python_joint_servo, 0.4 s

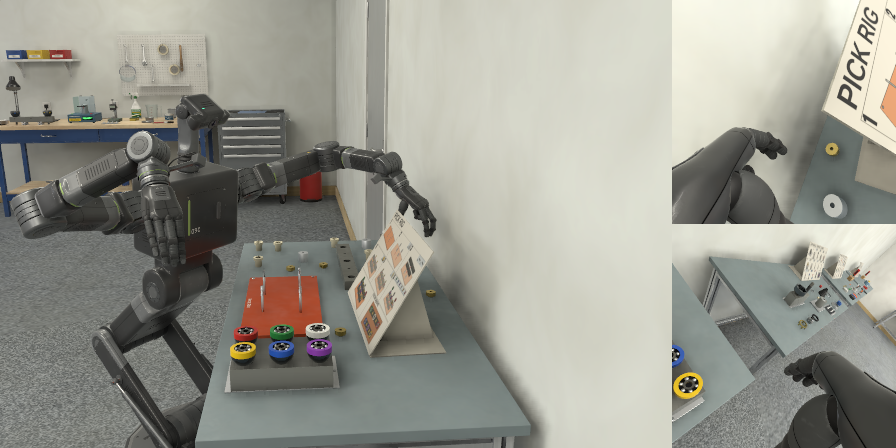R joints 134 71 -96 101 -103 96 -128, 473 -430 322, 0 0 -100, 88 -47 0, 96, tips 15 -12 123, 21 106 124, 4 106 125, -13 107 122, -28 104 102. L joints 129 67 -120 89 88 -56 23, 566 428 183, 0 0 -100, -100 -2 0, 93, tips 15 8 124, 24 -98 126, 6 -102 125, -10 -40 66, -22 -39 60. Torso joints 225. Base. Camera 1460 -1210 706, -57 78 -26, 81 59 -1
right.servo_j([2.343, 1.240, -1.678, 1.758, -1.799, 1.677, -2.229])
right.gripper.move(0.096)
right.move_thumb(0.015, -0.012, 0.123)
right.move_index(0.021, 0.106, 0.124)
right.move_middle(0.004, 0.106, 0.125)
right.move_ring(-0.013, 0.107, 0.122)
right.move_little(-0.028, 0.104, 0.102)
left.servo_j([2.245, 1.170, -2.091, 1.545, 1.539, -0.982, 0.406])
left.gripper.move(0.093)
left.move_thumb(0.015, 0.008, 0.124)
left.move_index(0.024, -0.098, 0.126)
left.move_middle(0.006, -0.102, 0.125)
left.move_ring(-0.010, -0.040, 0.066)
left.move_little(-0.022, -0.039, 0.060)
torso.move(0.225)
base.move(0.000, 0.000, 0.000)

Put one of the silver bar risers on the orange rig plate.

right.servo_j([2.342, 1.240, -1.678, 1.758, -1.799, 1.676, -2.228])
left.servo_j([2.108, 1.187, -2.119, 1.572, 1.448, -0.831, 0.471])
left.gripper.move(0.058)
left.move_thumb(0.015, -0.012, 0.124)
left.move_index(0.024, -0.086, 0.126)
left.move_middle(0.006, -0.082, 0.125)
left.move_little(-0.021, -0.039, 0.060)
